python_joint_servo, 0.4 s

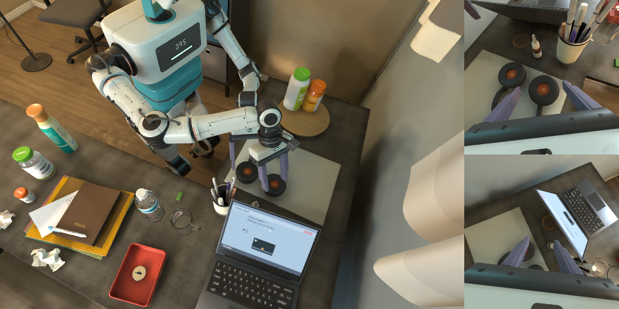R joints 90 14 -78 62 -117 91 66, 665 -124 209, 37 -13 -92, -34 -94 0, 64. L joints 44 8 -50 96 -147 83 13, 528 -67 82, 41 -40 -82, -71 -71 -1, 110. Torso joints 315. Base. Camera 759 -502 955, -31 42 -85, 78 63 3
right.servo_j([1.576, 0.237, -1.369, 1.077, -2.034, 1.589, 1.144])
right.gripper.move(0.064)
left.servo_j([0.763, 0.133, -0.877, 1.682, -2.569, 1.443, 0.227])
left.gripper.move(0.110)
torso.move(0.315)
base.move(0.000, 0.000, 0.000)

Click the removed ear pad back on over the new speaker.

right.servo_j([1.576, 0.238, -1.369, 1.078, -2.034, 1.589, 1.144])
left.servo_j([0.826, 0.249, -0.753, 1.786, -2.415, 1.563, 0.175])
